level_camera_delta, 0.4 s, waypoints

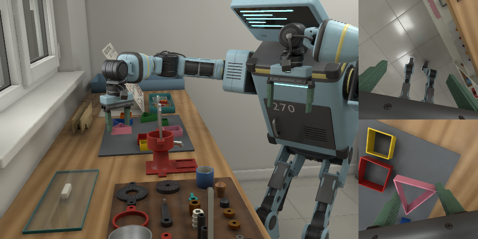R -230 396 1308, 0 100 0, -76 -1 -64, 64. L 326 278 1097, 0 100 0, -78 0 63, 110. Base. Camera 1328, -1 28 96, 100 2 0

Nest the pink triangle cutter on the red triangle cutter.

R538487642500516500495 L500500501 B500500500
